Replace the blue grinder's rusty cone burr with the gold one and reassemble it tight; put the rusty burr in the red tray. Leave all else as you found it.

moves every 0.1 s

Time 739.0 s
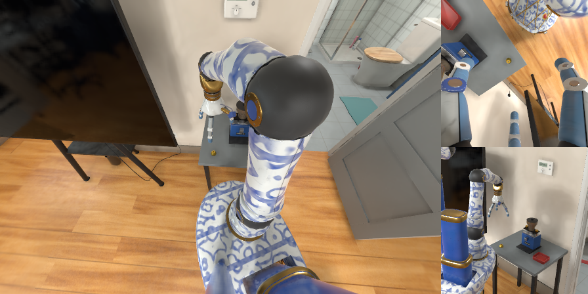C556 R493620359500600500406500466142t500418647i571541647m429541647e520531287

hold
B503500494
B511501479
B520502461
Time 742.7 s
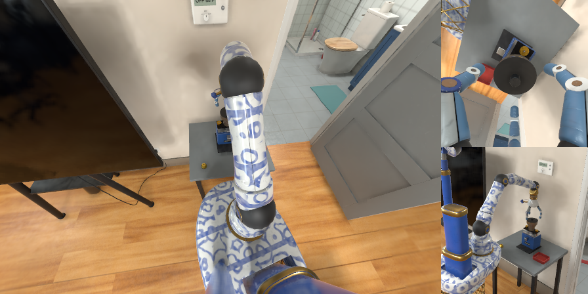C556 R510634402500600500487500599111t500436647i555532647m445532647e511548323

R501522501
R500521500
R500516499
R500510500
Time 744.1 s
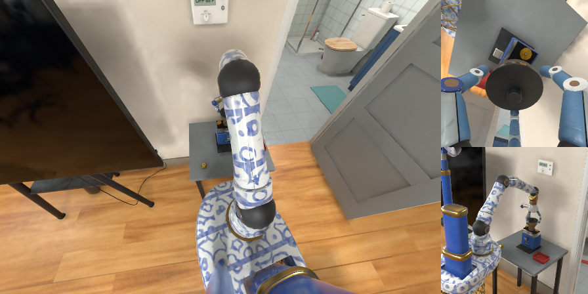C556 R510644402500600500487500599096t500443647i548528647m452528647e511550326

Ri496497500m504497500
Rt500503500i496498500m499500500
Rt500503500i496498500m499501500
Rt500503500i500501500
Rt500499500i499500500m501500500
Rt500507500i490494499m511494500
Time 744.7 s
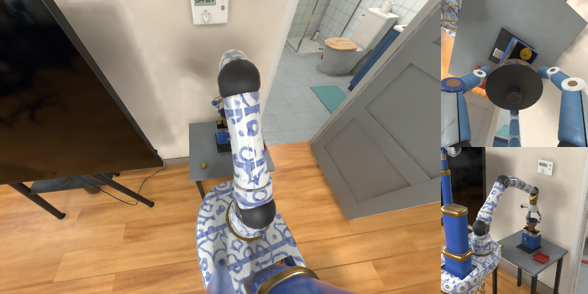C556 R510644402500600500487500599090t500447647i545526647m452527647e511550326

Rt500515498i479487496m521488497
Rt500522497i472484493m528484494
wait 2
R501494500i474486494
R501489500
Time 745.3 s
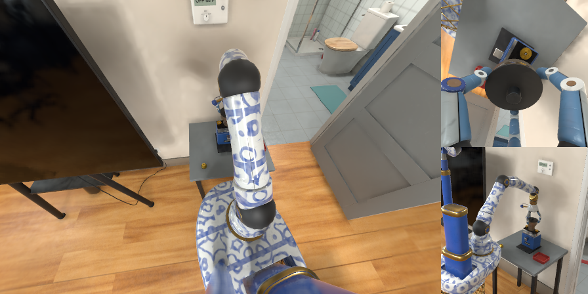C556 R511642402500600500487500599085t500449647i542524646m455526647e511550326

R500485500
R499483500
R495482501
R489483503
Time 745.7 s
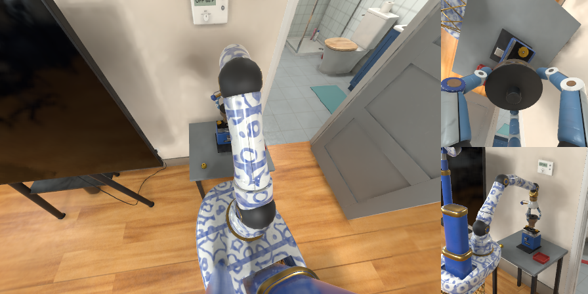C556 R509635403500600500487499599085t500449647i542525646m455526647e511548324

R476489506
R463495509
R453500512
R449504513
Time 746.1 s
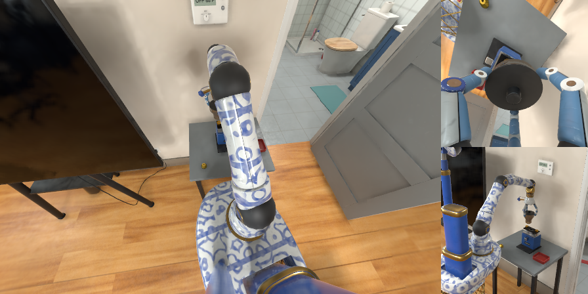C556 R496634406500600500487500599085t500449647i542525646m455526647e506552327

R451514512500500500500
R456526510
R465538508
R473546507e480526513
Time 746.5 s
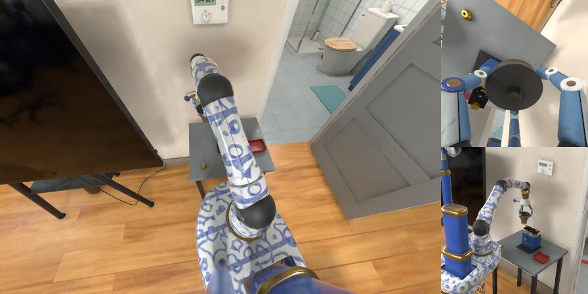C556 R476646410500600499487501599085t500449647i542525646m455526647e497562333

R477550506
R477549506
R479548505
R480546505
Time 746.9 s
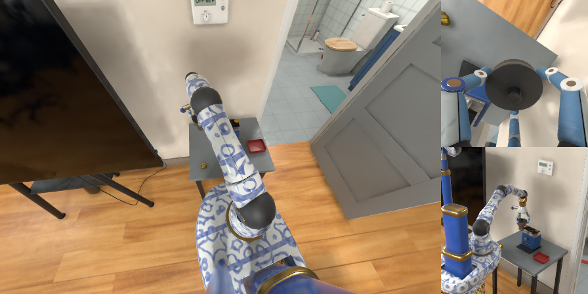C556 R466667413500600499487501599085t500449647i542525646m455526647e490575339

R484540504
R490533503
R495524502
R499517501
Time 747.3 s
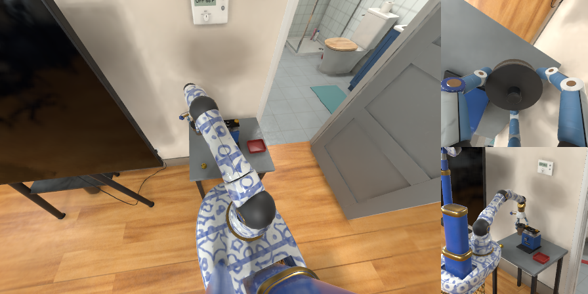C556 R462680414500600499487501599085t500449647i542525646m455526647e487586342

R500512500
R501508500
R500504500
R500501500
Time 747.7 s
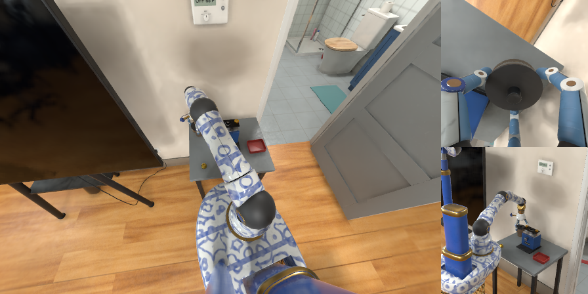C556 R462684414500600500487500599085t500449647i542525646m455526647e487588343

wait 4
R501499500
hold
Rm526484494
hold
hold
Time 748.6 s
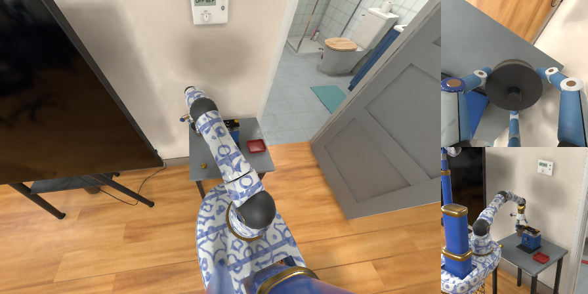C556 R462684414500600500487500599087t500448647i543525646m454526647e487588343

Rt500510499i487493498m514492498
Rt500501500i500499500m501500500
Rt500499500i501500500m499501500
Rt500498500i501501500m499501500
Rt500498500i501501500m499501500
Rt500498500i502501500m498501500
Rt500493500i510505500m493504500
Rt500490500i511506500m491505500
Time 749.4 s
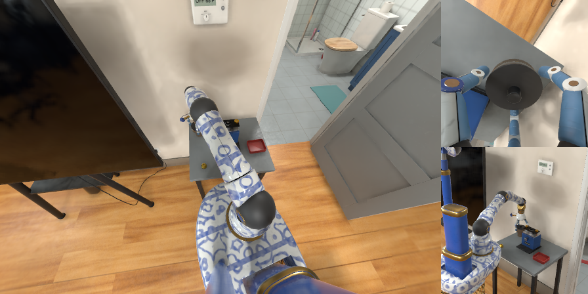C556 R462684414500600500487500599100t500442647i549528647m449529647e487588343

Rt500492500m494504500
hold
hold
hold
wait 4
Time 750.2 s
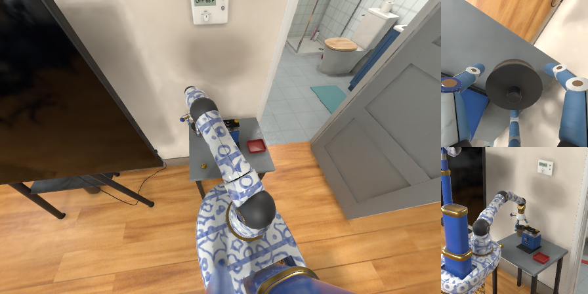C556 R462684414500600500487500599112t500436647i555532647m445532647e487588343

R500493500
R500487500
R501483500
R501482500
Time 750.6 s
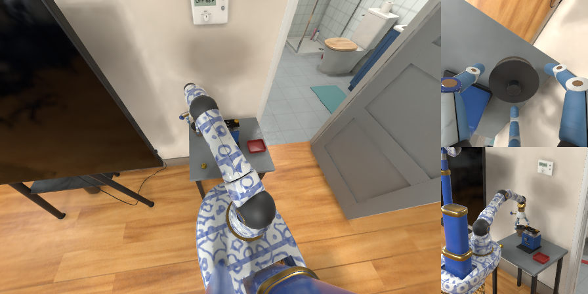C556 R462678414500600500487500599112t500436647i555532647m445532647e487585342

R500481500500501500500
R500481500500505500500t500506500i497499500m502499500
R503480499500521500500t500511500i492496500m507496500
R507478497500538500500t500514500i489494500m510494500
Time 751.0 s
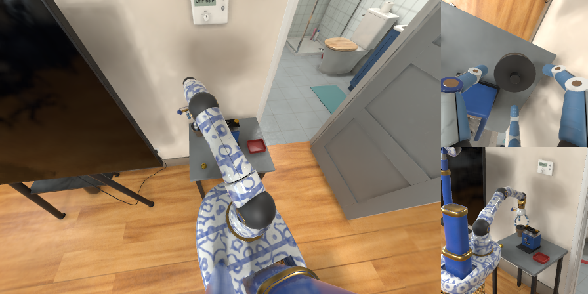C556 R463670414500600500508500600100t500444647i551530647m449530647e487581341

R511476495500548500500t500508500i489494500m510494500
R515476494500552500500t500504500i490494500m510494500
R518477494500553500500t500502500i490494500m510494500
R519478493500553500500t500504500i490494500m510494500
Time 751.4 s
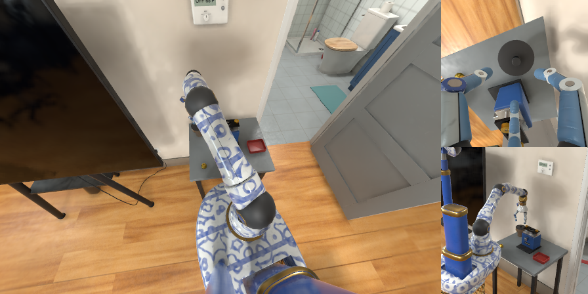C556 R470660411500600501574500567077t500450647i539523647m460523647e487573336

R520479492499554500500t500506500i490494500m510494500
R521481491499554500500t500511500i490494500m511494500
R523484491499554499500t500512500i490494500m511494500
R524487491500553499500t500512500i496497500m505497500e495490488
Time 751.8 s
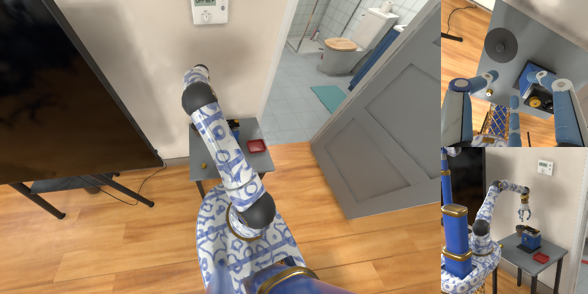C556 R479653408500600500600500495051t500462647i527516647m473516647e487566331

R525490490500553499500t500512500i496497500m505497500e494492488
R527492489500553500500t500503499i495497499m505497499
R527494490500553500500t500508497i486492495m514492495
R527495490499554500500t500502499i498500499m502499499
